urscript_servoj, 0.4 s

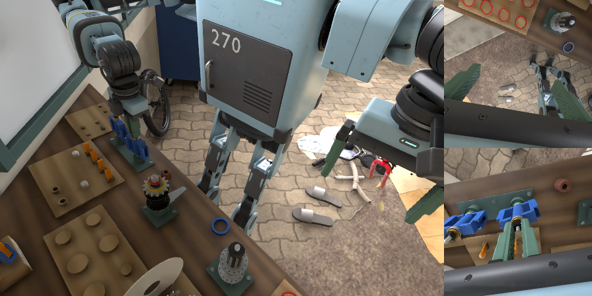R joints 81 45 -92 125 72 -85 -93, 323 -168 946, 1 0 -100, 9 100 0, 12. L joints -10 107 27 126 109 -88 42, 306 381 1149, 0 0 -100, 0 -100 0, 110. Torso joints 519. Base. Camera 626 336 1427, -60 -40 -69, -62 78 8
servoj([1.4100, 0.7869, -1.6142, 2.1904, 1.2631, -1.4861, -1.6293]) # right
rq_move(226) # right
servoj([-0.1724, 1.8700, 0.4718, 2.2020, 1.8984, -1.5323, 0.7391]) # left
rq_move(0) # left
set_torso([0.519])
set_base([0.000, 0.000, 0.0000])

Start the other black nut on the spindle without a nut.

servoj([1.3351, 0.7840, -1.5376, 2.1871, 1.2342, -1.5365, -0.7237]) # right
rq_move(255) # right
servoj([-0.1753, 1.8725, 0.4720, 2.2011, 1.8990, -1.5299, 0.7391]) # left
